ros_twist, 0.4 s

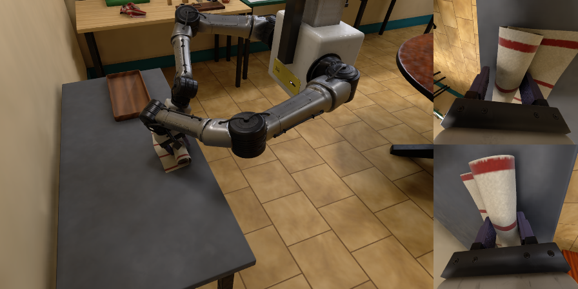R 558 -31 29, 40 1 -91, -91 -1 -40, 41. L 557 101 33, -40 -1 -92, 92 2 -40, 58. Camera 671 868 738, -24 -70 -68, -95 32 1

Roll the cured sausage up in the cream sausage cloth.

right_twist: {linear: {x: 0.012, y: 0.000, z: 0.002}, angular: {x: -0.02, y: 1.25, z: -0.01}}
right_gripper: {position: 0.031}
left_twist: {linear: {x: 0.005, y: 0.001, z: 0.005}, angular: {x: 0.04, y: -1.26, z: 0.00}}
left_gripper: {position: 0.058}
